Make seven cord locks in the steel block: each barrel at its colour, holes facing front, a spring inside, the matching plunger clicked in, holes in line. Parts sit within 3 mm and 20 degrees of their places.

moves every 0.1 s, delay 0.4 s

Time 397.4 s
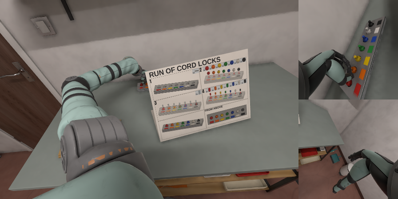C543 R600556230500600499588501547081t513490603i518589604m503590605e592520145 L476618419500600500453500412000t514467590i517458590m505463557e423560340 E562539

L497512501
Li503514491m500500498
L497512501t504484492
Lm500499498
hold
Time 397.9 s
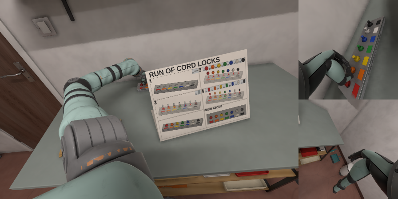C542 R601557231499600500588501547081t513490603i518589604m503590605e592520147 L477619420501600501452501412000t513466588i517458589m505463555e423563341 E562539

L497504500
L497495499
L498491500t504484491
L499488499t504484490i503515489
L502488497
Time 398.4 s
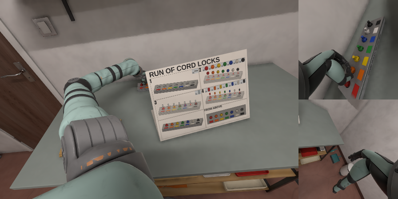C542 R601557231499600500588501547081t513490603i518589604m503590605e592520147 L477619420501600501452501412000t513466588i517458590m505462553e423563342 E562539

L507491497
L513494499
L517497500i503514489
L516498499
L511498499
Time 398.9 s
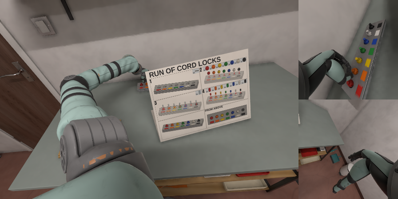C543 R600556230500600499588501547081t513490603i518589604m503590605e592520145 L478614419500600500452500412000t513465590i516459591m505462553e423559340 E562539

L506497498t504488492i503511491m500499499
L501497498t503492495i502507495m500499498
Lt502497497i501502497
Lt502500499i501499499
L500499499m500501502
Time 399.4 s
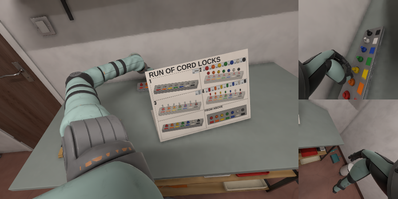C543 R600556230499600499588501547081t513490603i518589604m503590605e592520145 L485614419500600500452500412000t513465590i516459591m505462553e426558342 E562539

L500502499t501500499m500501504
L500505498m500501504
L500506498m500501503
L500506499m500501502
L500506499m500500502
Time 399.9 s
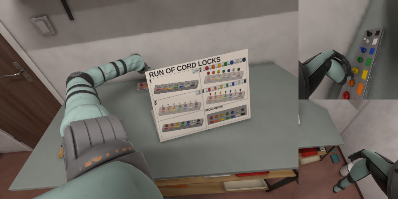C543 R600556230500600499588501547081t513490603i518589604m503590605e592520145 L485615419500600500452500412000t514466590i517457591m505462553e427559343 E562539

L499506499i500501500
L499507499t501497500i500503500m500500501
L498509500t502491496i501508496
L498511500499499501500t503485492i502513491m500500499
L497512501t504483491i503514490m500500498
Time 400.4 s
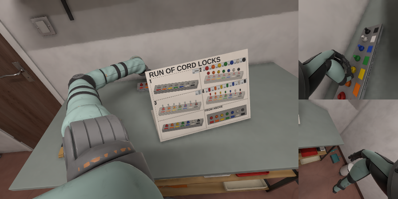C543 R600556230500600499588501547081t513490603i518589604m503590605e592520146 L485618419501600500452501412000t514466588i517457590m505463557e427561343 E562539

L497512501i503514491m500500498
Lm500500498
Li503515491m500500498
hold
L497505500m500499498
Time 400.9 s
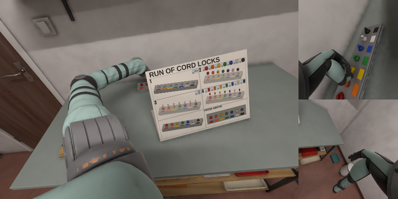C542 R601557231499600500588501547081t513490603i518589604m503590605e592520147 L486619420501600501453501412000t513466588i516458589m506463555e428562345 E562539

L497496499
L498491499
L499489499i503515489
L502488498t504483489
L507490497
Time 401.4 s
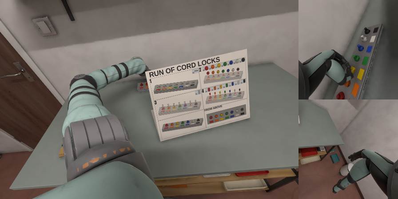C543 R601557231499600499588501547081t513490603i518589604m503590605e592520147 L486618420500600500453500412000t513466589i516458590m506462553e428561344 E562539

L514494498
L518497500t504484489i503514488
L517498501i503514489
L512498500t504485490
L506498498t503490493i502509493m500499498
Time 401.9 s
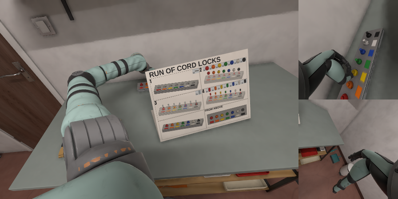C543 R600556230500600499588501547081t513490603i518589604m503590605e592520145 L488614419500600500453500412000t513465590i516458591m506462552e428558344 E562539

Lt502494496i501505496
Lt502499499i501501499m500499498
Lt502500499i501500499m500501501
Lt501500499m500502504
L500501499i500500499m500502505
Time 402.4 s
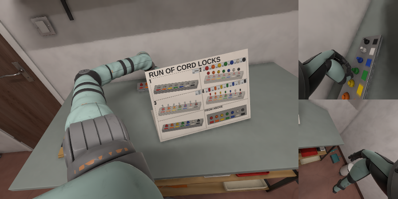C543 R600556230500600499588501547081t513490603i518589604m503590605e592520145 L494614419500600500453500412000t513465590i516458591m506461551e432559346 E562539

L499505499501501500500m500501504
L499506499
L499506499m500500502
L500506499
L499506499t501497499i500503499
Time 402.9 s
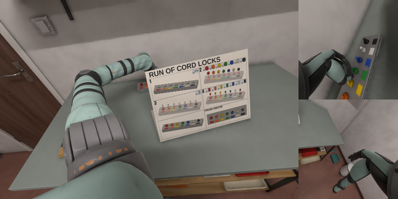C543 R600556230499600499588501547081t513490603i518589604m503590605e592520145 L494616419500600500452500412000t514467590i517457591m506463555e432560346 E562539

L499507499t502491495i501509495
L499509499t503485492i502514491m500500499
L498511500t504484491i503514491m500500498
L498513501
Lt504484491m500500498
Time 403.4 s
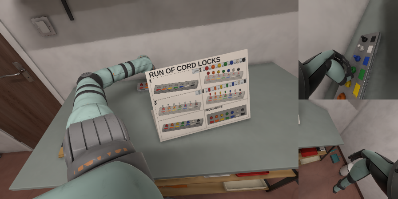C543 R600557231500600499588501547081t513490603i518589604m503590605e592520146 L495618420500600501452501412000t514466589i517458589m506463557e433562347 E562539

Lt504483491i503515491m500500498
hold
Lm500499498
L497505500
L497496499
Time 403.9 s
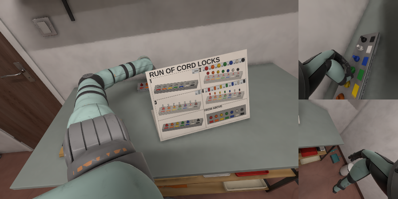C542 R601557231499600500588501547081t513490603i518589604m503590605e592520147 L495619421501600501452501412000t513466588i516458589m506463554e434563348 E562539

L498491500i503515490
L499488499
L502488497i503515488
L507491497
L513494498
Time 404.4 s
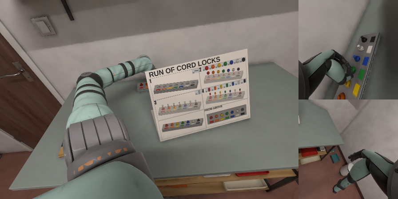C543 R600556230499600499588501547081t513490603i518589604m503590605e592520145 L494617419500600500452500412000t513465590i516458591m506462552e433561346 E562539

L517497499
L516498500
L512498499
L506498498t503489493i502510493m500499498
Lt502494496i501506496
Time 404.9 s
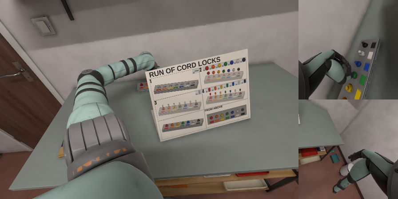C543 R600556230500600499588501547081t513490603i518589604m503590605e592520146 L500614419500600500452500412000t513465590i516458591m506462552e436560348 E562539

Lt501499499i500501499m500499498
L500498499t501500499i500500499m500501501
Lm500501504
Li501500499m500502505
L499501499m500501504
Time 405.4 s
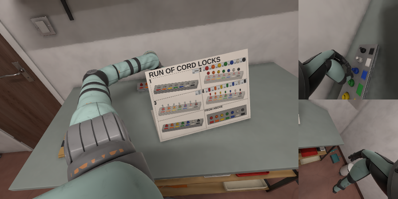C543 R600556230500600499588501547081t513490603i518589604m503590605e592520145 L503614419500600500452500412000t513466590i516458591m506461551e438561348 E562539

L499505498499500500500
L499506498m500500502
L499506499
L499506499
L500506499t501497499i500503499
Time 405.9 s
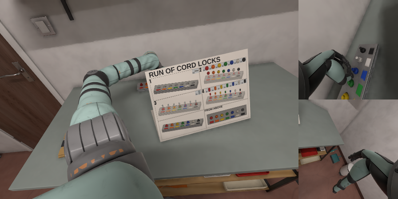C543 R600556230499600499588501547081t513490603i518589604m503590605e592520145 L503616419500600500452500412000t514466590i517457591m506463556e438562348 E562539

L499507499t502491495i501509495
L498509500t503485491i502514491m500500499
L498511501t504484490i503514490m500500498
L498512501t504484491
L498512501i503515491m500500498
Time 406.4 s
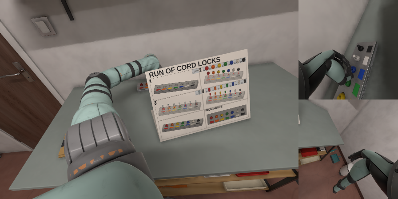C543 R600556230500600499588501547081t513490603i518589604m503590605e592520146 L504618420500600500452500412000t514466589i517457590m506463557e439564349 E562539

Lm500500498
hold
Lt504483491m500499498
L497505500
L497495499
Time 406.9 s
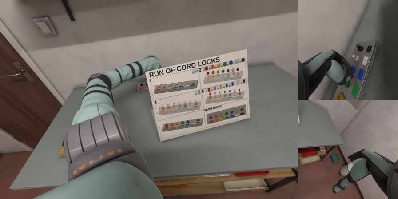C542 R601557231499600500588501547081t513490603i518589604m503590605e592520147 L504619421501600500452500412000t513466588i516458589m506463554e440565350 E562539

L498491499
L499488499i503515488
L503488498
L507490498
L513494498
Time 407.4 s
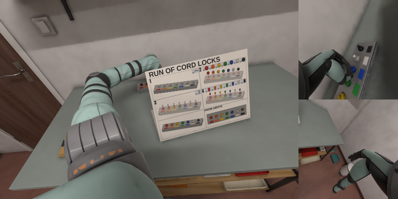C543 R600557231499600499588501547081t513490603i518589604m503590605e592520146 L503617419500600499452499412000t513465590i516458591m506462552e439564348 E562539

L518498499
L516499500
L511498500i503515488
L506497499t503489492i502510492m500499498
L502497498t502494496i501506496
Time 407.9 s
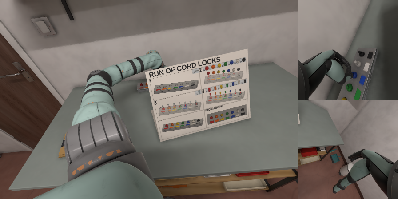C543 R600556230500600499588501547081t513490603i518589604m503590605e592520146 L508614419500600499452499412000t513465590i516458591m506462552e441562350 E562539

Lt502499499i501501499m500499498
Lt502500499i501500499m500501501
Lt501500499m500502504
L499502499m500502505
L499505498501499499500m500501504
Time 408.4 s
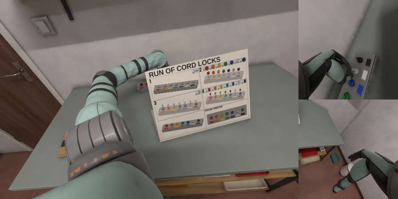C543 R600556230500600499588501547081t513490603i518589604m503590605e591520145 L512614419500600499452499412000t513465590i516458591m506461551e445564351 E562539

L499506498m500500503
L499506498
L500506499
L500506499t501497499i500502499
L499507499t502491495i501508495
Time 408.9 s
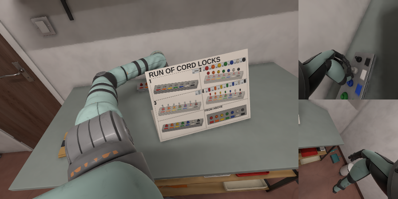C543 R600556230499600499588501547081t513490603i518589604m503590605e591520145 L512616419501600500453500412000t514466590i517457591m506463556e445565350 E562539

L498509500t503485491i502514491m500500499
L498511501t504484491i503514491m500500498
L498512501
L498513501m500500498
Li503515490m500499498
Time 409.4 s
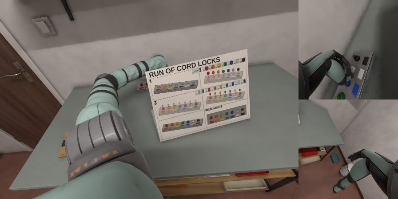C543 R600557231500600499588501547081t513490603i518589604m503590605e592520146 L513618420501600501453501412000t513466588i516458589m506463557e446567351 E562539

Li503515491
L497512501
L497505500m500500499
L498495499
L498491499t504483491i503515490
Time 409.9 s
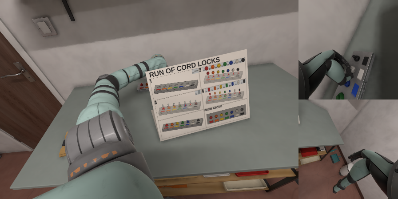C542 R601557231499600500588501547081t513490603i518589604m503590605e592520147 L513619421501600501453502412000t513466588i517458589m506462553e447568352 E562539

L498488499t504483490
L502488498t504483489i503515488
L508491498t504484489
L513495499i503515488
L518497500
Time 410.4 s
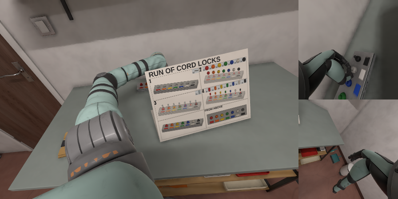C543 R600556230499600499588501547081t513490603i518589604m503590605e591520145 L512617419501600500453500412000t513465590i516458591m506462553e445566350 E562539

L516498500
L512498499t504487492i503512491m500499499
L505497499t503492494i502508494m500499498
L501497498t502497497i501503497
Lt502500499i501500499
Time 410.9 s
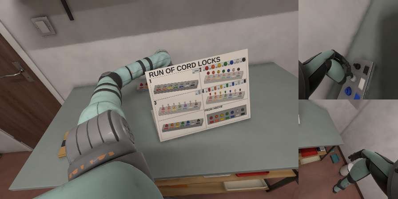C543 R600556230500600499588501547081t513490603i518589604m503590605e591520145 L519614420501600500453500412000t513465590i516458591m506462553e449566352 E562539

Lm500501502
Lm500502504
L500502500m500501505
L500505499500501501500m500501504
L500506499
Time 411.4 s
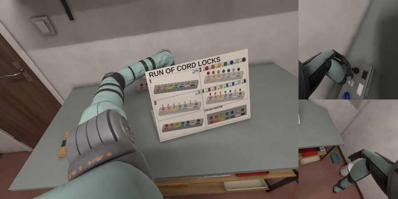C543 R600556230500600499588501547081t513490603i518589604m503590605e591520145 L521614420501600500453500412000t514466590i517457591m506461551e452567352 E562539

L499506499
L499506499
L499506499t501497499i500503499m500500501
L499507499t502491495i501508495
L499510500t503485491i503513491m500500499
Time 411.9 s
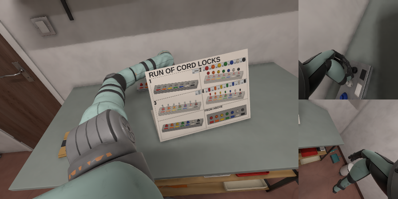C543 R600556230499600499588501547081t513490603i518589604m503590605e591520145 L521617420500600500452500412000t514466590i517457591m506463556e453569352 E562539

L499512500t503484490i503514490m500500498
L499513501m500500497
L498513501
Lt504483491i503515491m500499498
hold
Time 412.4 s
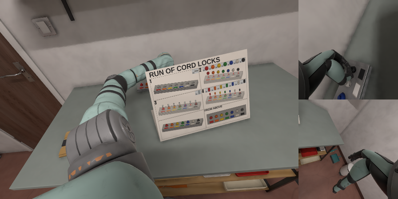C543 R600557231499600500588501547081t513490603i518589604m503590605e592520147 L522619421500600501452501412000t514466589i516458590m506463556e454571353 E562539

hold
L497505500m500500499
L497496499
L498491499i503515490
L499488499i503515488
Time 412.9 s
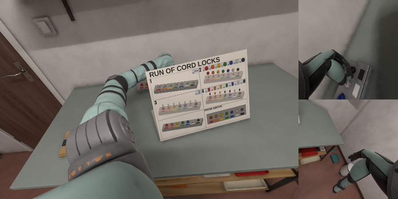C542 R601557231499600500588501547081t513490603i518589604m503590605e592520147 L522619422501600501452501412000t514466589i516458590m506462553e455571353 E562539

L495487499t504483489
L490487498
L483487499
L477487502
L475487503
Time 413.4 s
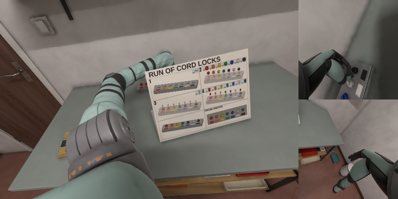C543 R600556230500600499588501547081t513490603i518589604m503590605e591520145 L520615420500600500452500412000t514465590i516458591m506463553e452567352 E562539

L475487502t504485489i503515488
L480489500t503489492i503510492m500499498
L487492500t502494496i501506496
L493495499t501499499i501501499m500499498
L497497499t501500499i501500499m500500501
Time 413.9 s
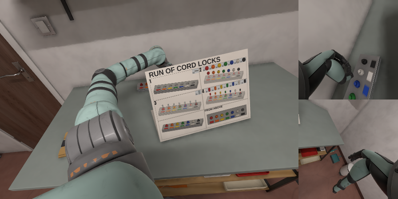C543 R600556230499600499588501547081t513490603i518589604m503590605e592520145 L509609421500600500452500412000t514465590i516458591m506463553e443560350 E562539

Lt501500499m500501503
Lm500501505
L499498498
L499494495t500505502i499496502m500501503
L499489491t499516507i498482508m499501504
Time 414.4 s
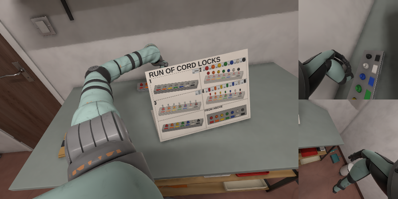C543 R600556230499600499588501547081t513490603i518589604m503590605e592520145 L505607422500600500452500412000t514466590i517457591m506462551e441558350 E562539

L498483487t499529508i498473507m499501506
L497479484t499525506i497471505m500500505
L497478483
L498477482t499508500
L498477482t500504500m500500501
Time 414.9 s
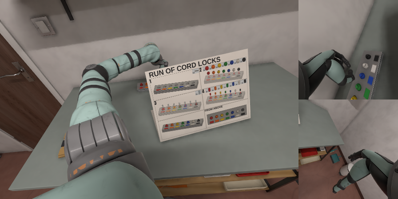C543 R600556230499600499588501547081t513490603i518589604m503590605e591520145 L505603419500600500452500412016t513481596i515441598m505464559e438554349 E562539

L498478482
L498481485i499500500
L498485488t500499500i499501500
L499490492t500499500
Li500501500
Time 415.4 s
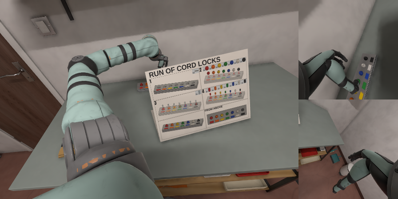C543 R600556230499600499588501547081t513490603i518589604m503590605e592520145 L504592410500600501452500412043t513498599i513423599m505464562e432546346 E562539

hold
hold
hold
hold
hold
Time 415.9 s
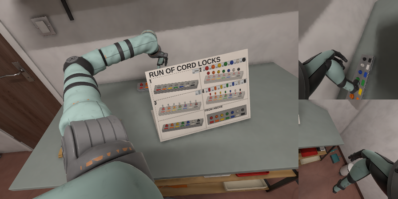C543 R600556230499600499588501547081t513490603i518589604m503590605e592520145 L504588407500600500452500412041t513497599i512423599m505464562e431546345 E562539

hold
hold
hold
hold
hold
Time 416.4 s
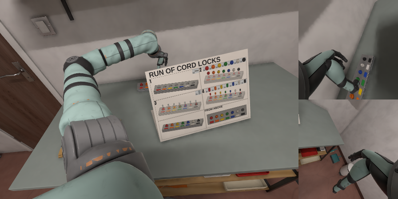C543 R600556230500600499588501547081t513490603i518589604m503590605e592520145 L504588407500600500452500412041t513497599i512424599m505464562e431545345 E562539

hold
hold
hold
hold
hold
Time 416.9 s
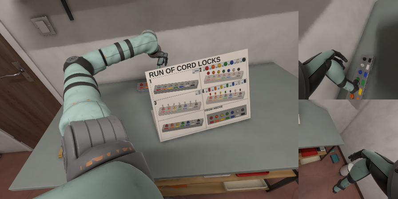C543 R600556230500600499588501547081t513490603i518589604m503590605e592520145 L504588407500600500452500412041t513497599i512424599m505464562e431545345 E562539

done
